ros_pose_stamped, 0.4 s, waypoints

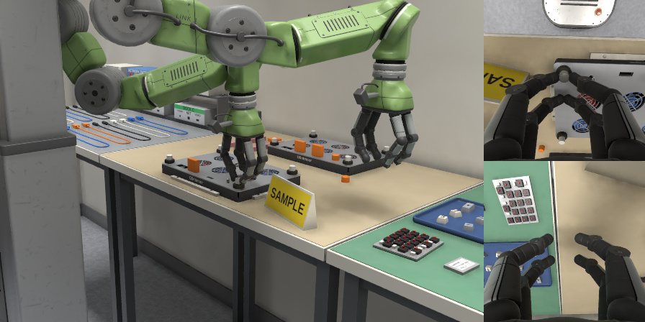R 451 -351 129, 0 1 -100, 0 100 0, 29, tips 18 -23 146, 18 23 147, -18 23 147, -18 -23 147. L 337 -84 53, 6 0 -100, 0 100 0, 11, tips 19 13 147, 18 -15 146, -18 -6 146, -18 6 146. Base. Camera -400 -909 382, 64 72 -26, 75 -66 1
right_pose: {position: {x: 0.4513, y: -0.3512, z: 0.1289}, orientation: {x: -0.001, y: -1.000, z: -0.003, w: 0.001}}
right_gripper: {position: 0.0293}
right_thumb: {thumb_x: 0.0184, thumb_y: -0.0226, thumb_z: 0.1465}
right_index: {index_x: 0.0184, index_y: 0.0227, index_z: 0.1468}
right_middle: {middle_x: -0.0184, middle_y: 0.0227, middle_z: 0.1469}
right_ring: {ring_x: -0.0184, ring_y: -0.0229, ring_z: 0.1467}
left_pose: {position: {x: 0.3370, y: -0.0840, z: 0.0535}, orientation: {x: -0.001, y: 1.000, z: 0.000, w: 0.028}}
left_gripper: {position: 0.0112}
left_thumb: {thumb_x: 0.0187, thumb_y: 0.0127, thumb_z: 0.1467}
left_index: {index_x: 0.0184, index_y: -0.0145, index_z: 0.1465}
left_middle: {middle_x: -0.0184, middle_y: -0.0064, middle_z: 0.1459}
left_ring: {ring_x: -0.0184, ring_y: 0.0062, ring_z: 0.1461}
base: {forward: 0.0000, left: 0.0000, turn_left: 0.000}

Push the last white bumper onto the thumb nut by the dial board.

right_pose: {position: {x: 0.4508, y: -0.3503, z: 0.1295}, orientation: {x: 0.004, y: -1.000, z: -0.002, w: 0.003}}
right_gripper: {position: 0.0294}
right_thumb: {thumb_x: 0.0184, thumb_y: -0.0231, thumb_z: 0.1465}
right_index: {index_x: 0.0184, index_y: 0.0233, index_z: 0.1468}
right_middle: {middle_x: -0.0184, middle_y: 0.0226, middle_z: 0.1470}
right_ring: {ring_x: -0.0184, ring_y: -0.0227, ring_z: 0.1467}
left_pose: {position: {x: 0.3369, y: -0.0838, z: 0.0535}, orientation: {x: -0.003, y: 1.000, z: 0.002, w: 0.027}}
left_gripper: {position: 0.0194}
left_thumb: {thumb_x: 0.0187, thumb_y: 0.0182, thumb_z: 0.1462}
left_index: {index_x: 0.0184, index_y: -0.0196, index_z: 0.1460}
left_middle: {middle_x: -0.0184, middle_y: -0.0130, middle_z: 0.1454}
left_ring: {ring_x: -0.0184, ring_y: 0.0132, ring_z: 0.1456}
base: {forward: -0.0008, left: 0.0003, turn_left: 0.000}
